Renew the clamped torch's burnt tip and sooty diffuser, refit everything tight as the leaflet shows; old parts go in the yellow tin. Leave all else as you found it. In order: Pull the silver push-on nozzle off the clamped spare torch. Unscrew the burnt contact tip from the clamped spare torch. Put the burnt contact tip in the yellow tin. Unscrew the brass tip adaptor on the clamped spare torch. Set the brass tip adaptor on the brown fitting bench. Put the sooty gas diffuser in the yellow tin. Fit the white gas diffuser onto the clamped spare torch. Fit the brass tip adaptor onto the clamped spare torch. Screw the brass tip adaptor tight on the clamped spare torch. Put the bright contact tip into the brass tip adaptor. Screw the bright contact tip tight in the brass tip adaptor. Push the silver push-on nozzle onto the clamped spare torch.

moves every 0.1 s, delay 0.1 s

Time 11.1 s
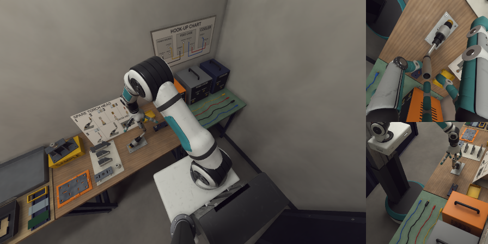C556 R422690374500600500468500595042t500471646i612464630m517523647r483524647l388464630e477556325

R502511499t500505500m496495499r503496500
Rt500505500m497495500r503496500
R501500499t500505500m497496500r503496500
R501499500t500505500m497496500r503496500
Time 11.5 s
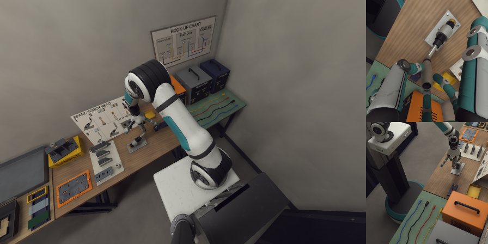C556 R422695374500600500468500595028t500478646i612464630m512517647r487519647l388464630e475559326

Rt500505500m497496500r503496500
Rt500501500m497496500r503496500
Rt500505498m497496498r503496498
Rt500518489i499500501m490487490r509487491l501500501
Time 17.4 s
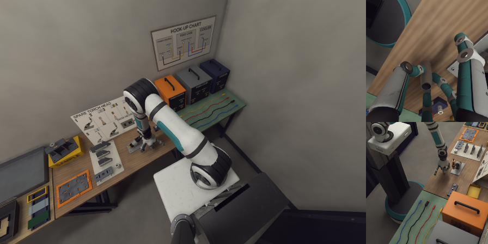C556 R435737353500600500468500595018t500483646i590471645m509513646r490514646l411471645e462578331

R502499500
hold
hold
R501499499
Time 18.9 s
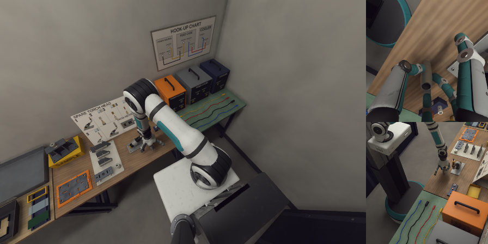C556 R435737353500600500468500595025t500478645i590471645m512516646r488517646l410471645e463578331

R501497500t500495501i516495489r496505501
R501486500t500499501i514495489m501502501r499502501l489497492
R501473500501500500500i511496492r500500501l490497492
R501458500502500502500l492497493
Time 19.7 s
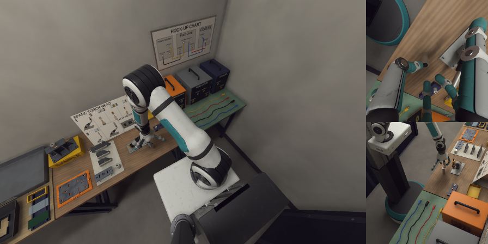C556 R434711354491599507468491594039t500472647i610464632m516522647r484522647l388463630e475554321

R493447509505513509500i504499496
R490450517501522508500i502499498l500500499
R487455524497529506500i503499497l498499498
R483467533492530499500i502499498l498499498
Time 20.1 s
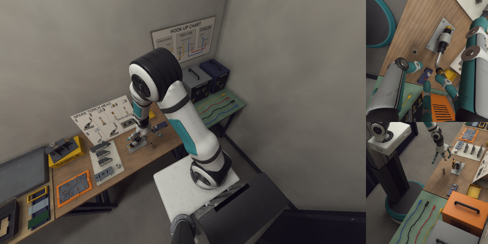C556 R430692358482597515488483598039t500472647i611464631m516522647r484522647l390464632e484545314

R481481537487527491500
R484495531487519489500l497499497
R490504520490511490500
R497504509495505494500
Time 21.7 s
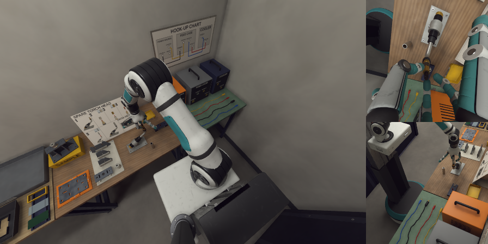C556 R422693374500600500499500600029t500478647i613463629m513518647r487518647l389464631e476558326

Rt500505500m496495500r504495500
R502501499t500505500m496495500r504495500
Rt500505499m496495499r504495499
Rt500506500m496494499r504495499
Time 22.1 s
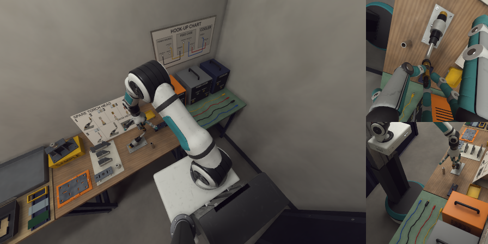C556 R422696374500600500495500600016t500484647i613463629m509512647r490513647l389464631e474560327

Rt500505497m496495497r504495497l498500498
Rt500515491i497501503m491488491r509488491l501501501
Rt500524482i494502505m486481483r514481484l504501503
Rt500526481i492503507m484480482r515479482l506502505
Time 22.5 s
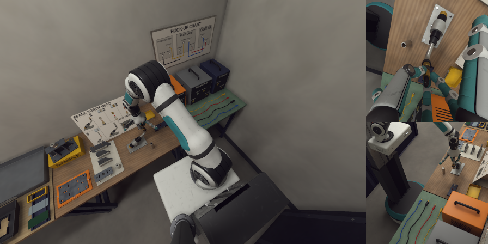C556 R422696374500600500495500600011t500486647i613463629m508510648r492512647l390464632e474560327

Rl505502504
Rt500520486i494502505m487486487r511483487l504501503
Rt500517489i494502505m488487489r510485489
Ri494502504l501500500
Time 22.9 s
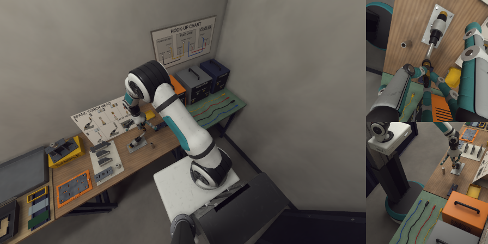C556 R422697374500600500495500600009t500487646i605466636m508509647r493511647l399467639e474560327

Ri497501502m488487489
hold
R501498500500506500500i497501502r510484489
R501498500500517500500
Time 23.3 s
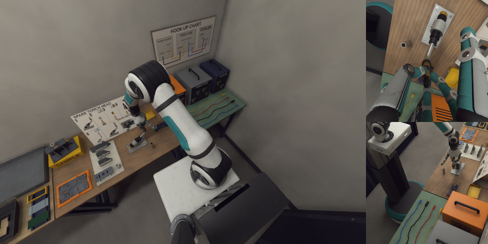C556 R422697374500600500495500600010t500487646i599468640m508509647r492511647l404469643e474560327

R501498499500531501500
R501498499500544501500
R501498499500546500500t500519487m487487488r511483487
R501498499500538500500t500521485m485485486r512481485
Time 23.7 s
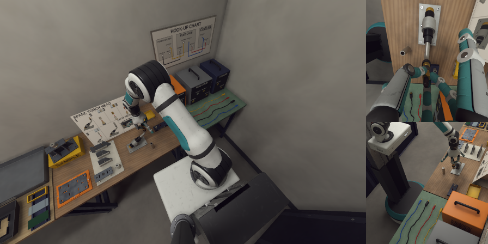C556 R422697374500600500545500589010t500487646i597469642m509509647r493512647l405469643e474560327

R501498500500531500500t500523483m482484484r512479484
R500498500500529500500t500524483m479482482r512478483
R500498500500527501500m479483482r511478484
R500498500500525501500
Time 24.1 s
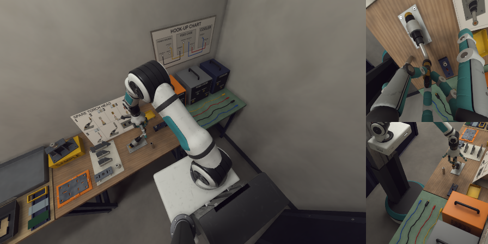C556 R422697374500600500581500559010t500488645i597469642m510509647r494512646l405469643e474560327

R500498500500520500500
R500498500500510500500t501523483m477483482
R501498500
Rt501523483i499500500m478484482r510476483
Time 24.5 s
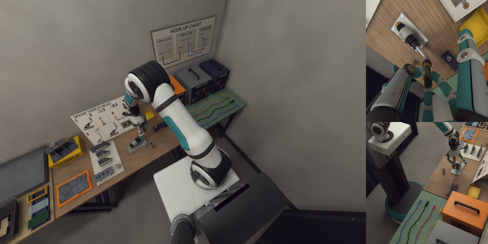C556 R422697374500600500592500540010t500488645i596469642m510508647r495513647l405469643e474560327

Rt501522485m481486484r512476482
R502498498500500500500
Rt501522485i497501501r514476481
hold
R502499498t501521485i496502502r514475481
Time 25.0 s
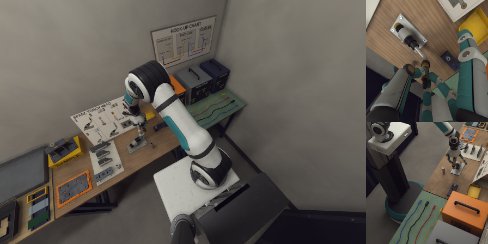C556 R422697375500600500592500539008t500489645i594469643m506508646r492512647l405469643e474560327

Rt501515491i498501501m489490491r509483489l497499498
R502498497t500504498i501500500m497498498r502496498l499500500
R502498496t500499500i502499499m500501500r500501500
R502499496500500500500m500501500
R502498497499504500500t500499499r499500499
R502497499499514500500m499500499l501500500
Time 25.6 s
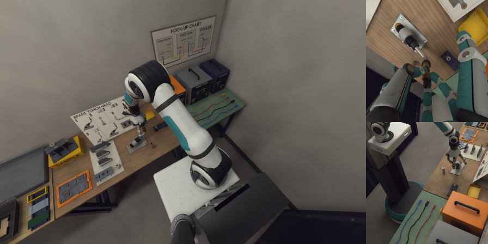C556 R422696375500600500593500538014t500486646i593470643m509510647r491515648l404469643e474560327

R502495501500523500500t500496499i504499498m501503498r497502499l497499498
R502493501500528500500t500493500i510497494m503506498r496503499l491497494
R502493500500530500500t500494501i513496491r497502499l488496491
R502493500500530500500t500498502i512496491m502504501r499501500l488496491
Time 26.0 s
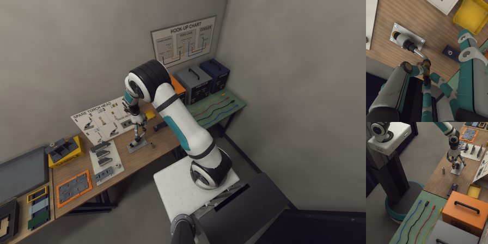C556 R422694375500600500600500503021t500481645i599468640m510514645r488516646l399467639e475559326

R502493500500529500500i510497492m501501501
R502494500500529500500i507498494m500500501l493498494
R502495500500525500500l493498494
R501496499500514500500i502499498l496499496
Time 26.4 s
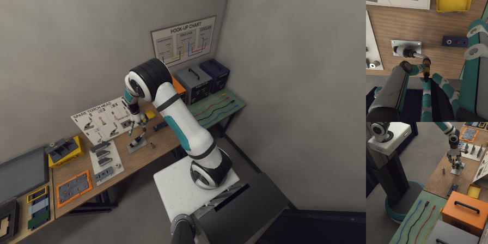C556 R422692375500600500594500465024t500481647i610464631m512516646r488517646l392465634e476558326

R501498499t500499500r500499500l497499497
hold
hold
hold
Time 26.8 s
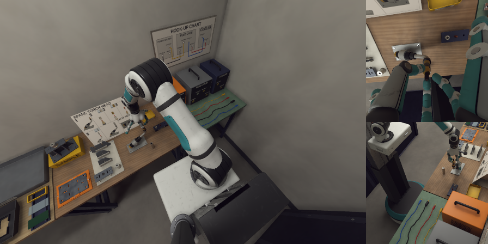C556 R422692375500600500589500454024t500480647i612464629m512516647r488516646l388464630e476557326

hold
R502499500
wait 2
R502499499t500501500
R502499498t500504500m498497500r503497500
Rt500505500m497496500
Rt500505500m497496500r503496500
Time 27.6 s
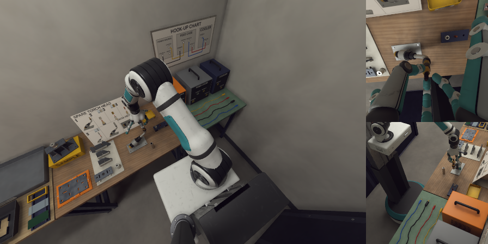C556 R422692375500600500589500454021t500482647i612464629m511515647r489515647l388464630e476557326

Rt500505500m497496500r503496500
Rt500505500m497496500r503496500
Rt500505500m497496500r503496500
Rt500505500m497495500r501499500
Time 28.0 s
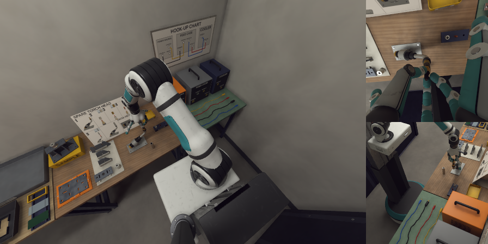C556 R422692375500600500589500454011t500487647i612464629m508511647r492511647l388464630e476557326

R501499500t500501499m496495499
Rt500502499m497497500r502498499
Rt500511493i498501502m494492493r507490493l502501502
Rt500520487i495502504m490486488r512484488l506502505
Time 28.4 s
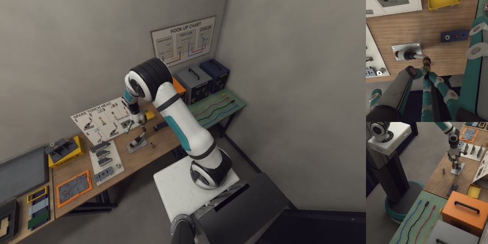C556 R422692375500600500589500454007t500489647i612464629m506509648r492511648l388464630e476557326

Rt500522485i494502505m488484485r513482486
Rt500518488i494502505m490487489r511484489l506502505
Rt500520487i494502505m488485488r512482487l506502505
R501498499500498501500t500522485i494502504m487484486r514481485l506502505
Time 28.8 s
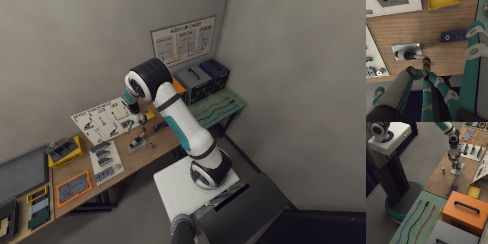C556 R422692375500600500589500454004t500492646i606466635m506507646r493510647l394466635e476557326

R501498499500495501500t500520487i494502504m488486488r512482487l506502504
R501498499500491500500t500522484i493502504m487484485r513480484l506502504
R501498499501487500500t500524482i493502504m486482484r515479483l505502503
R501498499501481500500i494502504l506502503
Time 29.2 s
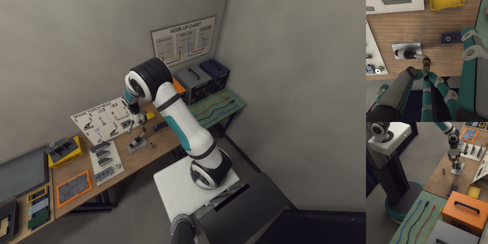C556 R422692375500600500592500460004t500492646i599468639m505508646r492510647l401468640e476557325

R501498499500473500500i495502503l505501503
R500498499500462500500i495502503r517480482l505501502
R501498499500452501500i495501503l504501502
R501498498500448501500
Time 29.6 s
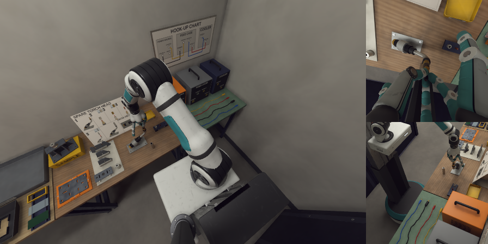C556 R422692375500600500600500499004t500492646i593470643m503508646r490508647l407470643e476557325

R501498498500447500500m491480485r522483482l502501501
R501498497500447500500t499523483m493480486r524484482
R502498496500447500500t499523482m494480486r526485481
R503497497500447500500t498522483m495479486r528486481
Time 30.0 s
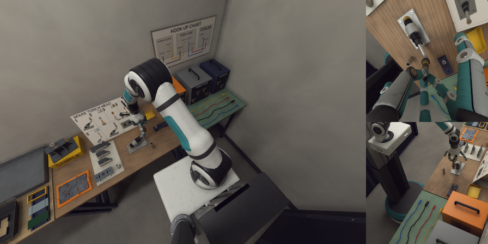C556 R422692375500600500572500570005t500493646i589471645m500509645r486505647l410471645e476557325

R504497497500446500500t498522483m496479486r530487480
R504497498500446500500t498522483r531488480
R504497499500447500500t497522483r533489480l501500500
R503497501500447501500t497521484m491479484r533491481
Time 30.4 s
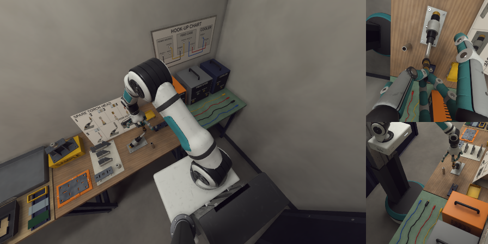C556 R422692374500600500501500600005t500493645i589471646m503509646r485503646l410471645e476557325

R502497502500447501500t497521485m486479483r533493482
R500497502500447501500t497520485m483479481r530498485
R500496503500447501500t497519486m480480480r527501488
R499496503501446500500t497519486m480478479r528501488
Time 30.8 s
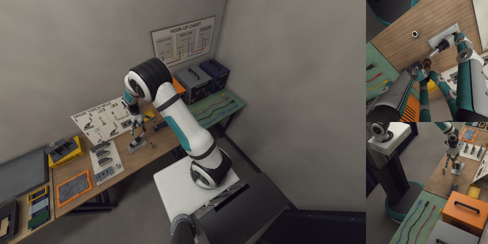C556 R422692374500600500430500571001t500495644i589471646m509507647r491498643l411471645e476557326

R499497503501446500500t496519486m483480482r529502488
R499496502501447500500t496519486m482477478r530503488
R498496502501447500500t496519486m479476475r531503487
R498496501501447501500t496518487
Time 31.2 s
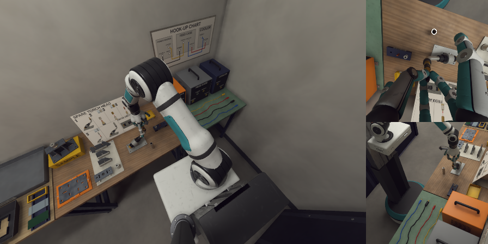C556 R423692374500600499400500491001t500495645i589471646m509507647r491498643l411471645e476557325

R498496501501447501500t496518486m480479478
R498496500501446500500t496519486m482480480r531504487
R498496500501446500500t496519487m481478479r531504488
R499496499501447501500t496518486m479474473
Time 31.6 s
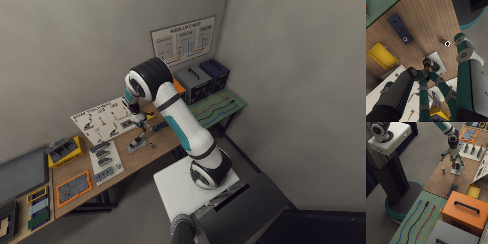C556 R423692374500600499436499423001t500495645i589471646m509507647r491498643l411471645e476557325

R499496498501447501500t496518487m477476473
R499496498501447501500t496518487m477475473
R500496498501447501500t496518486m479477476
R500496498501453501500t496519486m480478478
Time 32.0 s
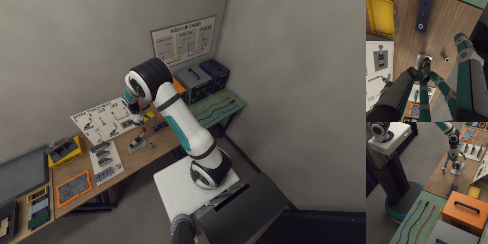C556 R423692375500600499500499400001t500495645i589471646m508508647r491498643l411471645e476557325

R501496497501463501500t496518487m480477477
R502496497500476501500t496518486m476474471
Rt496518487
Rt496518487
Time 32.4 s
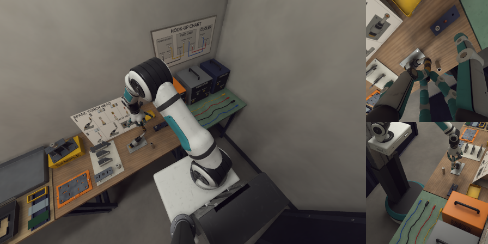C556 R422692375500600500552500415001t500495645i589471646m509507647r491498643l411471645e477557325

Rt496518487
R502499499500500500500t496518487r530504488
Rt496518487m475474470
Rt496517487m476475472
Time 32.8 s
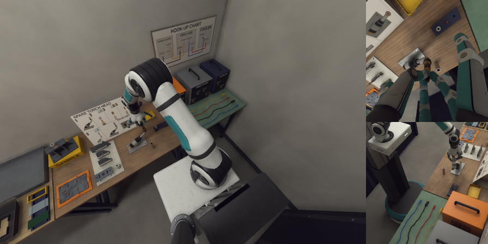C556 R422692375501600500554500416001t500495645i589471646m508508647r491498643l411471645e476557325

Rt496517487m475474470
Rt496517488
R501499500500500500500t496517487m475474469
Rt496517488
Rt500516488m476475471r531504487
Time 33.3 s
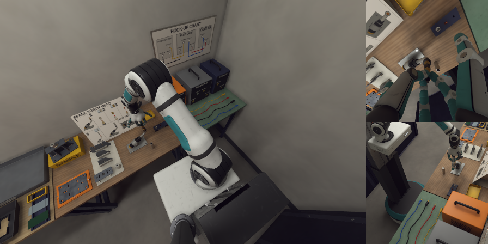C556 R422692376501600500554499416001t500495644i589471646m508508647r490499644l411471645e476558326

Rt500520484m475476472r528505490
R501499500500500500500r527505490
Rt500515487r529506489
Rm476476474
Rt500514488m477477474r528506489
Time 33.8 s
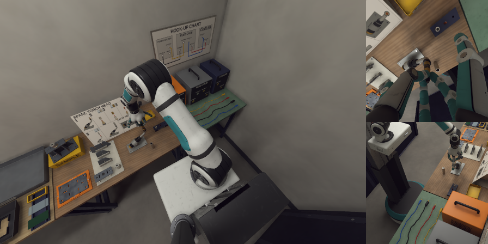C556 R422692376502600500554498416001t500496644i589471646m507509647r490500644l411471645e475559326

Rt500510491m482481481r521505493
R502497497500500502500t500501498m493493495r505503499
R503496496500501503500t500496500m500501500r497503501
R503496496m500501500r497504501
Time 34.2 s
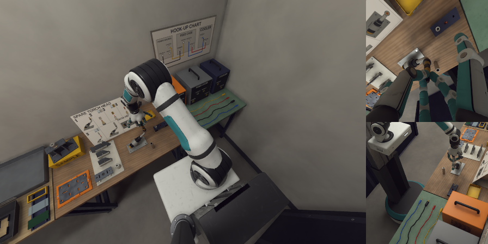C556 R422692375501600500554499416003t500494643i589471646m508508647r489500643l411471645e476558326

R503496497500503501500t500497500m500502500r498505501
R502498498500512501500t500499500
R501499499500524500500t500499500i502500499m501503500r499503501l498499499
R501499500500537500500t500494501i509497495m503506500r499507502l491497495
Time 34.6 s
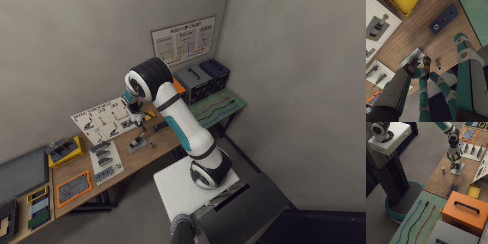C556 R422691375500600500542500409009t500490644i589471646m509510647r486504643l411471645e476557325

R501499500500547500500t500490502i513496492r500510502l487496493
R502499499500552500500i516495489m502504499r501509502l483495489
R501499499500553500500i513496491r502506501l486496490
R501499499500552500500t500499501i510497492l489497492
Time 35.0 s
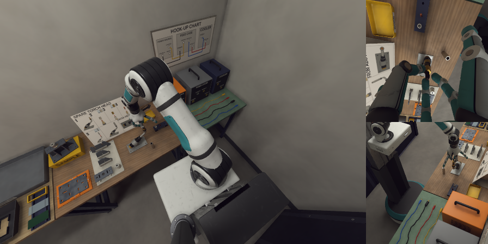C556 R422691375500600500474500403022t500480646i603466637m511515647r487514646l396466636e476557325

R501499499500552500500i507498494r501502501
R501499499500553500500l497499497
R501499500500553500500t500501500r501500500
R502499500500552500500l499499499
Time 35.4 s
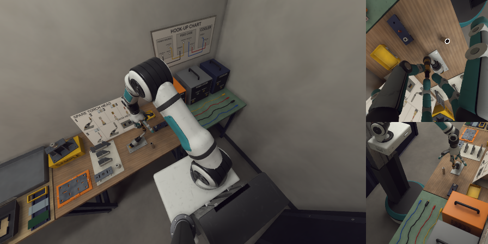C556 R422691374500600500413500450024t500480647i612464630m511515646r488516647l389464631e476557325

R502499500500552500500l498499498
R501498500500552500500
R501498499499553500500
R501499499499553500500
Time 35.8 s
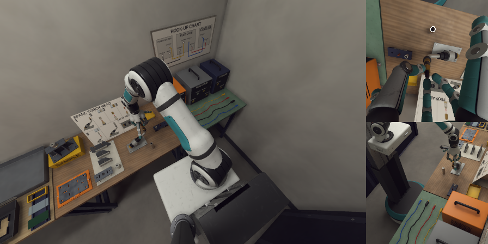C556 R422691374500600500407500536023t500481646i612464629m511516646r488516646l388464630e476557325

R502499500500552500500l499500499
R502499500500552500500
R502499499500552500500
R501499500500553500500
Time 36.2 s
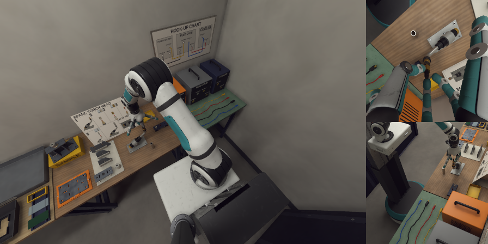C556 R422691375500600500450500587023t500481647i612464629m511516646r489516646l387464629e476557325

R501499500500553500500
R502499499500552500500
R502499499500552500500
R501499500500552500500
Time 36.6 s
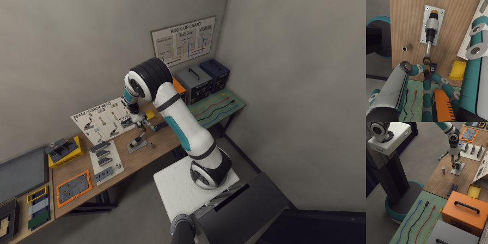C556 R422691374500600500526500597023t500481647i612464629m511516646r489516646l387464629e476557325

R501499500500553500500
R502499499500553500500
R502499499500552500500
R502499500500552500500
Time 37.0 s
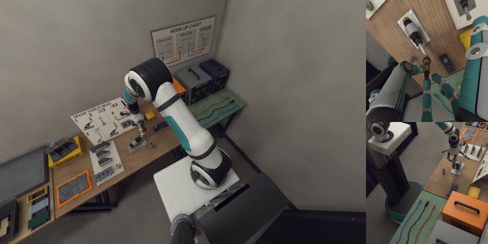C556 R422691374500600500587500549023t500481647i612464629m511516646r489516646l387464629e476557325

R501499500500552500500
R501499499500552500500
R502499499500545500500
R502498499500535500500
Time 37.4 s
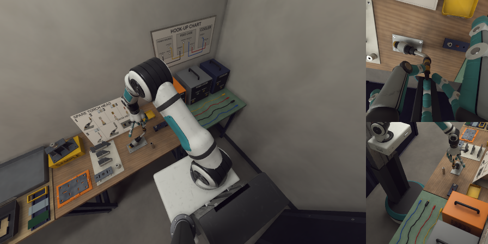C556 R422691374500600499595500468023t500481647i612464629m511516646r489516646l387464629e476557325

R501498500501521500500
R501499500501509500500
R501499500500502500500
hold
